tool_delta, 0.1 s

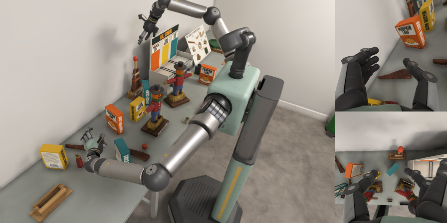R -118 611 1463, -38 91 17, 44 2 90, 62, tips 0 -41 145, 23 102 129, 0 39 147, -23 102 129. L -331 918 882, -21 21 95, 79 61 4, 57, tips 0 38 145, 23 -36 147, 0 -37 147, -23 -36 147. Base. Camera 1095, 4 63 77, 100 -6 0

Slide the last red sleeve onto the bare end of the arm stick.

R500500500500500500501t500500500i500500500m500500500r500500501 L460505460515487466499t500500500i500500500m500500500r500500500 B500500500
